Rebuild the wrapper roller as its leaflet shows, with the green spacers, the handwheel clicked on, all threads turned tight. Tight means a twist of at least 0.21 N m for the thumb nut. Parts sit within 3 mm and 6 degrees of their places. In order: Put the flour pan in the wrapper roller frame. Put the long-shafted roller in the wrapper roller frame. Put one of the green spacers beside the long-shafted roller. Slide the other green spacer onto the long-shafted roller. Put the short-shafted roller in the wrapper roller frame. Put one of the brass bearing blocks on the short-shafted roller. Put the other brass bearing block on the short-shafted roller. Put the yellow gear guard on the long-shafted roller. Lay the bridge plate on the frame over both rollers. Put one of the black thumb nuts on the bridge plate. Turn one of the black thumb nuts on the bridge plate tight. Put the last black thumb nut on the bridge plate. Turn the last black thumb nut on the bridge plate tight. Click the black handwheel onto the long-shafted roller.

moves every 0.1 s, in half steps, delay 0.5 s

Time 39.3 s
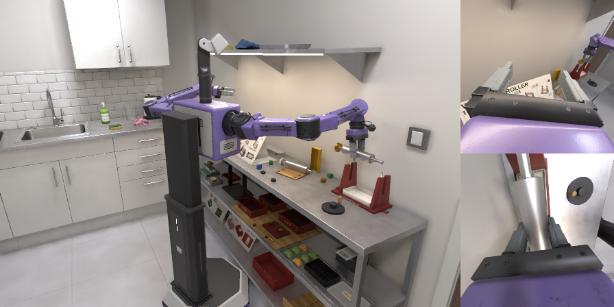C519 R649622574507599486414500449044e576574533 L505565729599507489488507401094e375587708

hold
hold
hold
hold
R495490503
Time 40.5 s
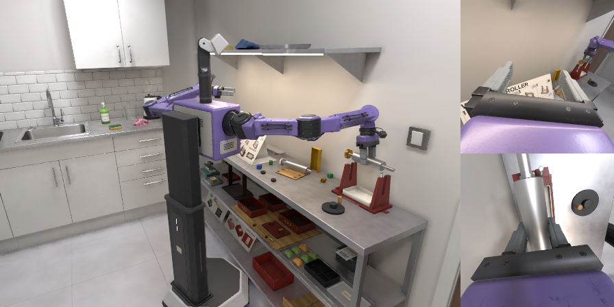C519 R656627566508599485412500452044e577574535 L505565729599507489488507401094e375587708

R496538499
R496532499
R496528499
R498534500
R498544502
R498558502
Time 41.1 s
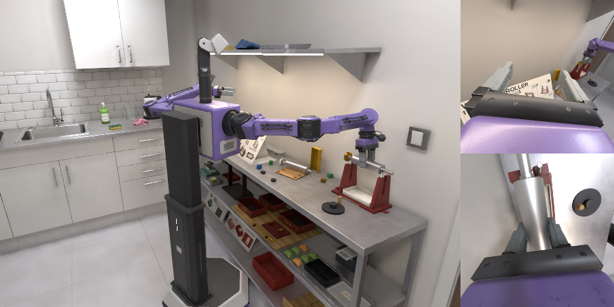C519 R656632566507599485412500453044e577575535 L505566729599507489488507401094e375587708

R498568502
R498574500
R496572501
R496558501
R496542501
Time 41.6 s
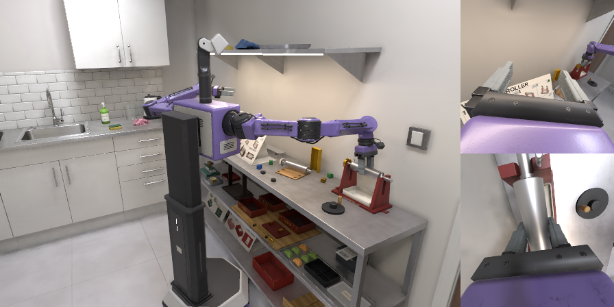C519 R656640566508599485412500453044e577577535 L505565729599507489488507401094e375587708

R498522500
hold
hold
hold
hold
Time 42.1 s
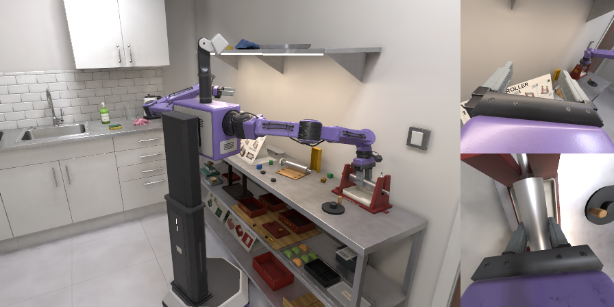C519 R656655566507599485412500453044e579580537 L505566729599507489488507401094e375587708

R498500502500500500515
hold
hold
hold
R500498500
R500478500
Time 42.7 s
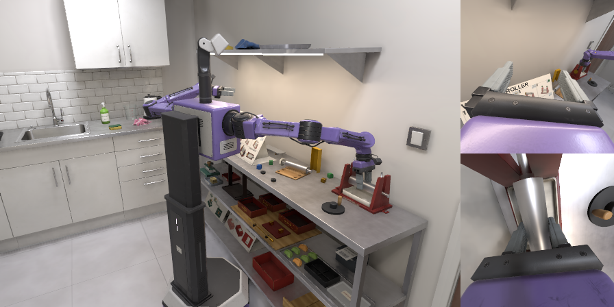C519 R656657566508599485412500453044e579580538 L505566729599507489488507401094e375587708

R500450500
R498422500
R498400498
R498388500
R500382500
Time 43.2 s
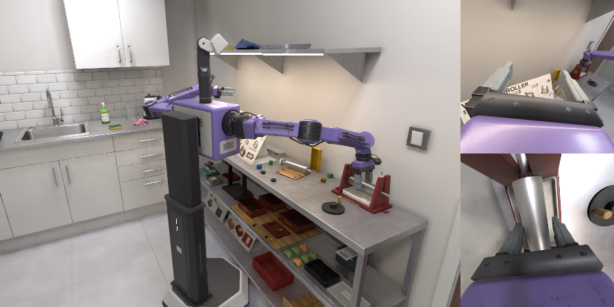C519 R655657566508599485412500453059e579580538 L505566729599507489488507401094e375587708

R497378506
R493378517496498499497
R485398548484484489500
R477426577470468478496e506486511
R470454602459454468500e509490516
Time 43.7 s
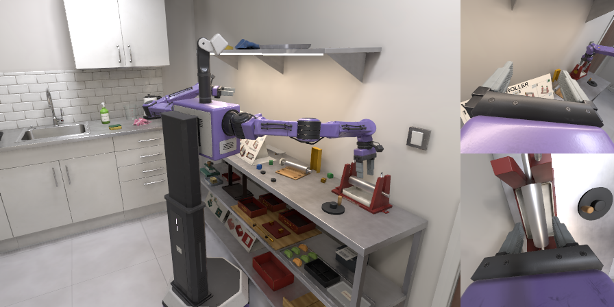C519 R655640566508599485412500453059e577578535 L505565729599507489488507401094e375587708

R468474616456446463500e512490523
R463486629462438464500e513482529
R459496641471432470500e516486536
R456518648482424478500
R454546646490420488500
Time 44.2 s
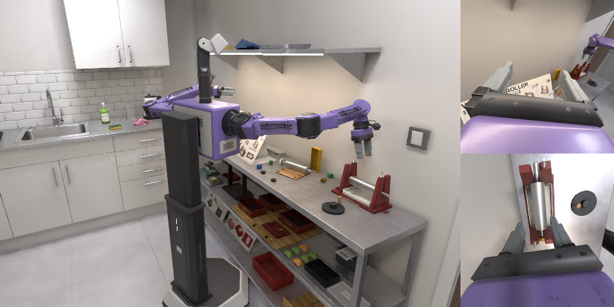C519 R653621574517596478417501444052e577573535 L505565729599507489488507401094e375586708

R459580633495420493500
R464612613498422498500
R470634596502424500500
R472646584502428502500
R473644576504432503500
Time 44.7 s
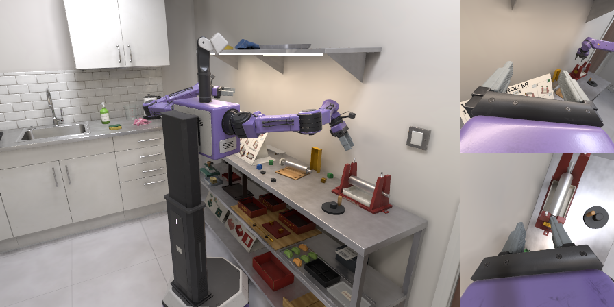C519 R646620600548583472450500414052e580571541 L505566729599507489488506401094e375586708

R475636569504438501500
R479612555504448501500
R484586540502460500500
R490554522
R494528511502486500500
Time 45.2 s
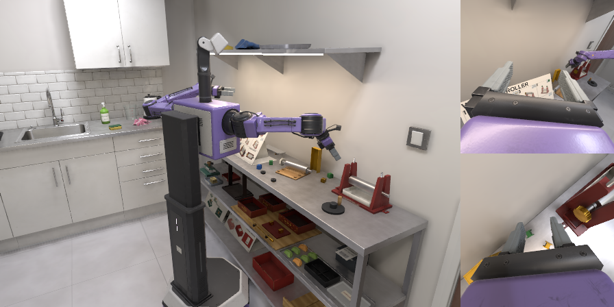C519 R640642622558582498499499400052e582575545 L505565729599507489488507401094e375586708

hold
hold
hold
hold
hold
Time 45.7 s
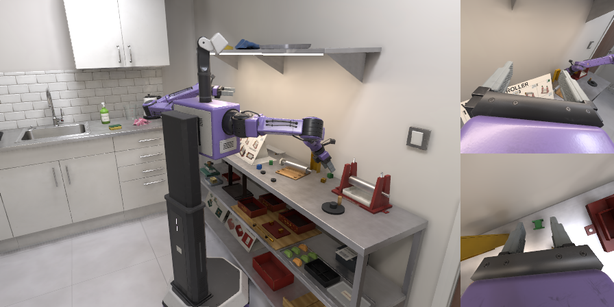C519 R636661631555582516528500404052e584581549 L505566729599507489488507401094e375586708

hold
R502500498
R504502499
hold
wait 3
R502512498500502500500
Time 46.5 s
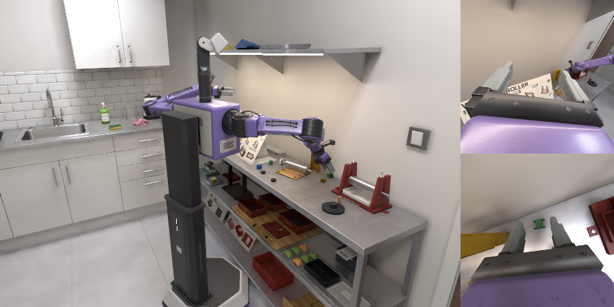C519 R636662631555582518530500405052e584581549 L505565729599507489488507401094e375586708

R506526499
R510538500
R512542502
R512540502
R510534502
R506524501
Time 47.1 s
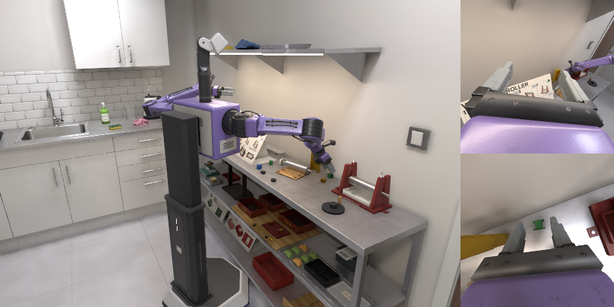C519 R637662631555582517530500405052e584581549 L505565729599507489488507401094e375586708

hold
hold
hold
hold
R500500500500500500460
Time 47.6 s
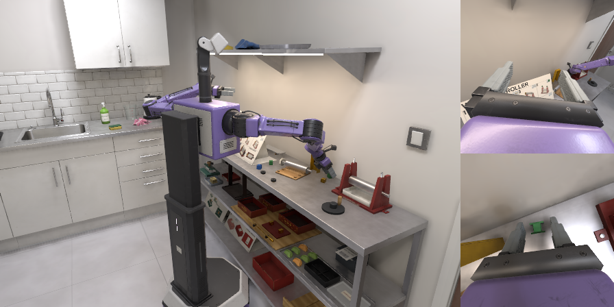C519 R639670631555582517529500404052e585584553 L505566729599507489488507401094e375586708

R500500500500500500460
R500500500500500500463
hold
R500490500
R500476500
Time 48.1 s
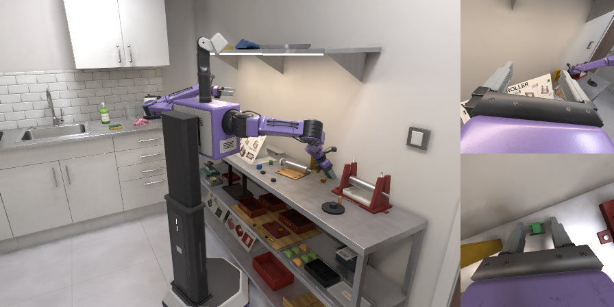C519 R639671632555582517529500404051e585584554 L505566729599507489488507401094e375586708

R500462500
R500456500
R500462500
hold
hold
R500496500
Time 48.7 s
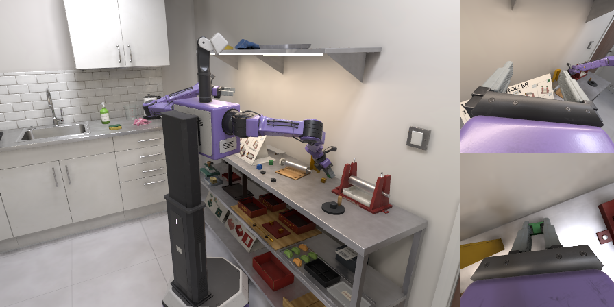C519 R639670632555582517529500404027e585584553 L505566729599507489488507401094e375586708

hold
hold
hold
R491488484500508500500
R480478464500520500500
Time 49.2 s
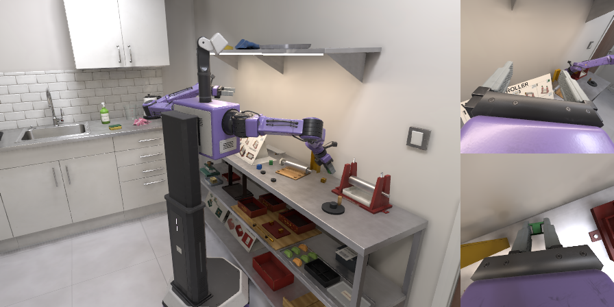C519 R639664632555582517529500404027e584582551 L505565729599507489488507401094e375586708

R464468434500534502500
R448464409498548502500
R434476388498558502500
R424496376498566502500
R425524380498564500500
R435544394500558500500
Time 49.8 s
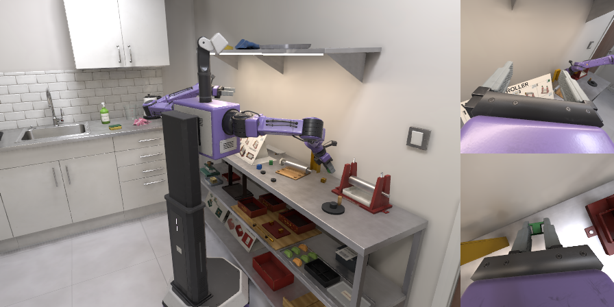C519 R638662629556582514524500403027e584581549 L505566729599507489488506401094e375586708

R453558424498542500500
R470562452498526502500
R484554475
R494540491
R496524497500502500500
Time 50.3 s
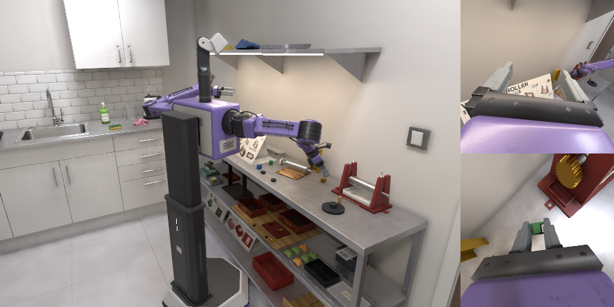C519 R624660607556582492485500401027e579581537 L505565729599507488488507401094e375586708

hold
hold
hold
hold
R500500500500500500523
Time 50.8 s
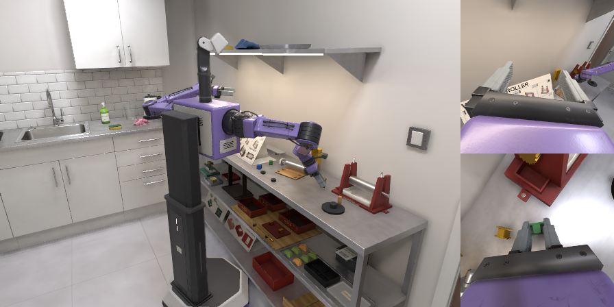C519 R620670599554582483471499404027e578583537 L505566729599507489488507401094e375586708

hold
hold
hold
R498490502
R491470502
R487454506500488500500
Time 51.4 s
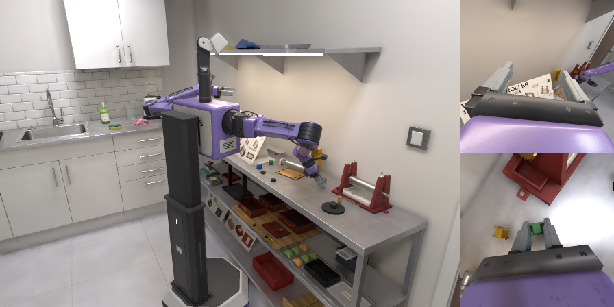C519 R619671599554582483470499405042e579583537 L505566729599507489488507401094e375586708

R486446510500468500500
R488452510500448500500
R494466511500434500500
R496478511500424498500
R498488510500420498500
